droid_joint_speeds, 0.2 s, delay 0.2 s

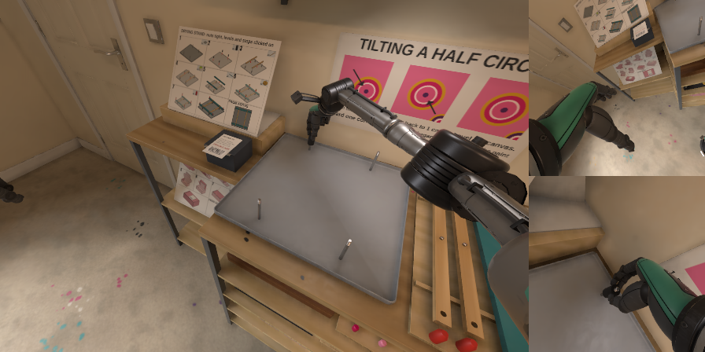R joints 76 32 -61 41 51 -56 24, 721 -369 74, 0 0 -100, 97 -26 0, 16, tips 15 32 124, 23 62 125, 6 63 125, -10 43 56, -22 42 51. L joints 57 105 -44 130 98 -54 9, 398 323 218, 0 -1 -100, -93 37 0, 96, tips 15 12 123, 21 -106 124, 4 -106 125, -13 -107 122, -28 -104 102. Torso joints 280. Base. Head -15 38. Camera 122 -22 490, 70 -21 -68, -26 -97 2

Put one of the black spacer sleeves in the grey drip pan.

[-0.05, -0.04, 0.01, -0.07, -0.01, 0.08, -0.01, 1.00, -0.003, -0.005, 0.002, 0.000, 0.000, 0.000, 0.001, 0.005, 0.003, 0.000, 0.000, 0.000, 0.000, 0.000, 0.000, 0.00, 0.01, 0.00, 0.00, 0.01, 0.01, -0.01, 0.00, 0.000, 0.000, 0.000, 0.000, 0.000, 0.000, 0.000, 0.000, 0.000, 0.000, 0.000, 0.000, 0.000, 0.000, 0.000, 0.000, 0.000, 0.000, 0.00, 0.00, 0.00]
